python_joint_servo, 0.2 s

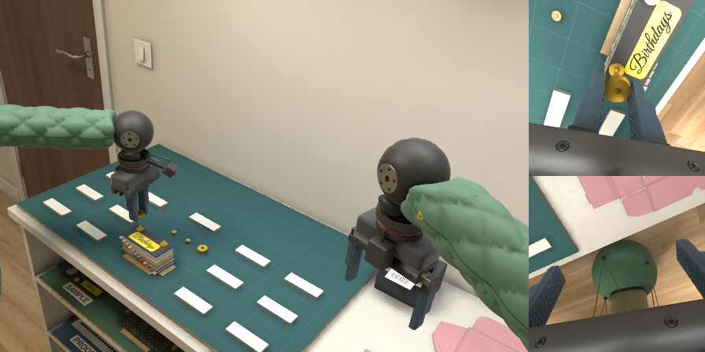R joints 107 39 -84 113 -71 100 -104, 651 -85 1090, 0 0 -100, 0 -100 0, 110. L joints -19 97 22 122 97 -89 147, 567 526 919, 0 0 -100, -92 -38 0, 23. Torso joints 525. Camera 144 -369 1606, 58 64 -51, 77 -64 6
right.servo_j([1.871, 0.685, -1.473, 1.977, -1.245, 1.737, -1.811])
right.gripper.move(0.110)
left.servo_j([-0.328, 1.694, 0.380, 2.136, 1.691, -1.549, 2.570])
left.gripper.move(0.023)
torso.move(0.525)

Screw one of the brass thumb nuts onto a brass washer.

left.servo_j([-0.333, 1.689, 0.374, 2.137, 1.680, -1.542, 2.568])
left.gripper.move(0.017)
